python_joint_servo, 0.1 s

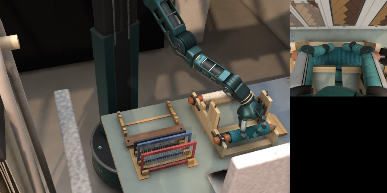R joints -2 42 44 25 -38 127, 721 31 105, 31 -13 -94, -78 -60 -18, 43, tips 0 -20 149, 17 10 151, -43 25 153. Torso joints 778. Base. Camera 1128 -937 1238, -53 49 -70, 67 75 2
arm.servo_j([-0.037, 0.733, 0.770, 0.438, -0.656, 2.212])
arm.gripper.move(0.043)
arm.move_thumb(0.000, -0.020, 0.149)
arm.move_index(0.017, 0.010, 0.151)
arm.move_middle(-0.043, 0.025, 0.153)
torso.move(0.778)
base.move(0.000, 0.000, 0.000)

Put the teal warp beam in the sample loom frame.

arm.servo_j([-0.036, 0.756, 0.668, 0.491, -0.585, 2.149])
arm.gripper.move(0.028)
arm.move_thumb(0.000, -0.016, 0.147)
arm.move_index(0.003, 0.001, 0.143)
arm.move_middle(-0.018, 0.010, 0.146)
